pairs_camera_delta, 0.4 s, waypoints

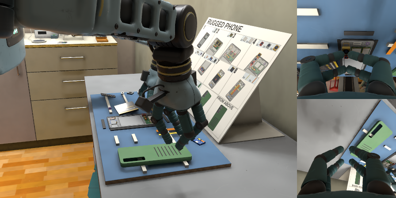R 62 74 554, 12 87 48, -70 -27 66, 12, tips 18 -14 131, 19 14 131, -19 14 131, -19 -14 131. L -3 36 874, -27 92 29, 25 36 -90, 6, tips 19 10 110, 19 -12 110, -19 -7 108, -19 7 108. Base. Camera 384, 2 -93 -36

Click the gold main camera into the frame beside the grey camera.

R: grip=-1 thumb thumb_x=+0 thumb_y=+1 thumb_z=+0 index index_x=+0 index_y=-1 index_z=+0 middle middle_x=+0 middle_y=+0 middle_z=+0 ring ring_x=+0 ring_y=+0 ring_z=+0 | L: position x=+0 y=+6 z=+1 rotation rx=+0.0 ry=+0.0 rz=-0.3 grip=-6 thumb thumb_x=+0 thumb_y=-3 thumb_z=-2 index index_x=+0 index_y=+4 index_z=-3 middle middle_x=+0 middle_y=+2 middle_z=-1 ring ring_x=+0 ring_y=-2 ring_z=-1 | base forward=+0 left=+0 turn_left=+0.0
